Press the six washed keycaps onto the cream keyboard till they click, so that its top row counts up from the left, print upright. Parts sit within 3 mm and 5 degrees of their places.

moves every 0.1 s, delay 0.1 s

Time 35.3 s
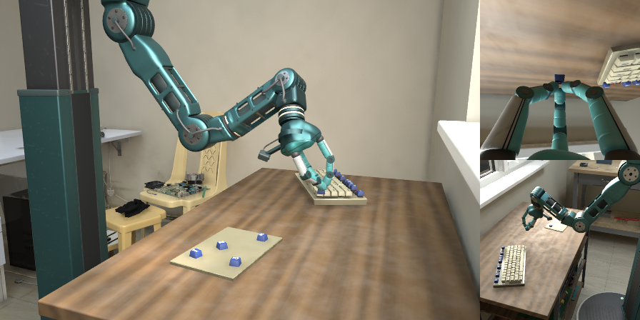C511 R551557481552585494554472579001t500489653i510506652m497502650e474532515

R540502548500493498500
R540504548499493498500
R537506546499493498500
R532508538498493500500
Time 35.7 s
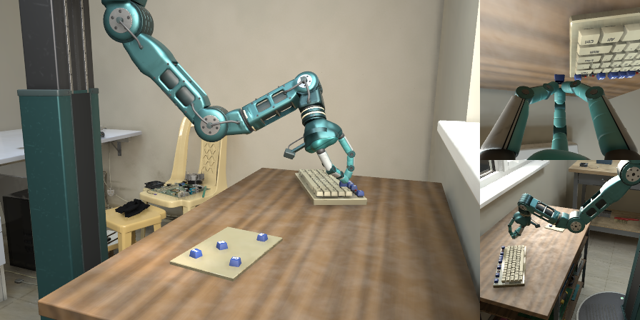C511 R566558499554584498547472584001t500489653i510506652m497502650e481527522

R526509528498494502500
R516508516498496502500
R508506507499497502500
hold
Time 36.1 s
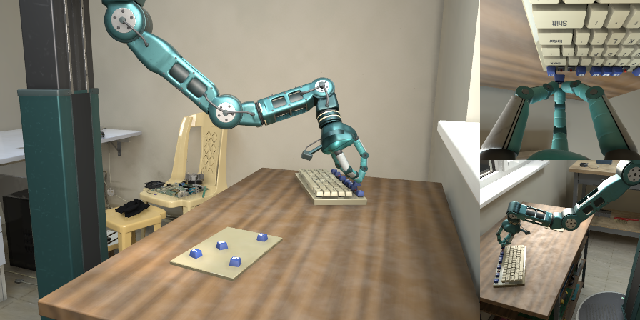C511 R577563512552585500540476589001t500489653i510506652m497502650e489520528

R501501500
hold
hold
hold
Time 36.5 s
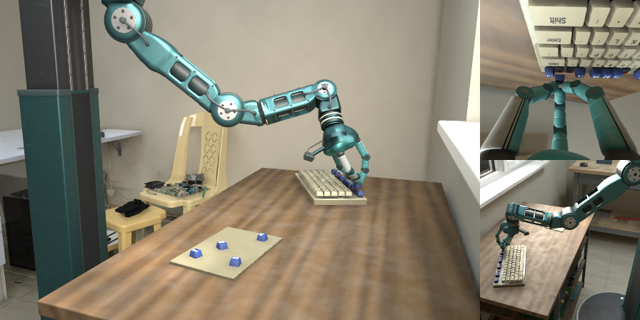C511 R578563513552586501539476589001t500489653i510506652m497502650e490519528

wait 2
R500501500
R500503500499500500500
R501505500
R500506501
R500505500
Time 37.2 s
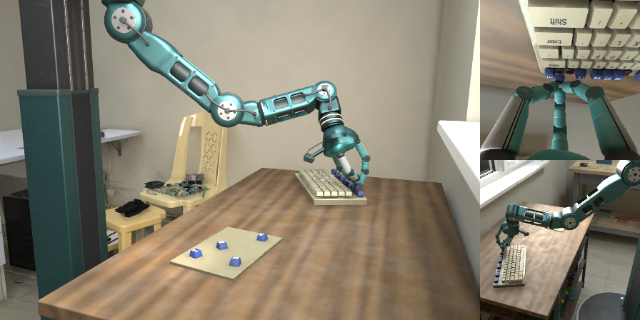C511 R578565513551586500539477589001t500489653i510506652m497502650e490519528

R500504500
R500503500
R500503500
R500503500
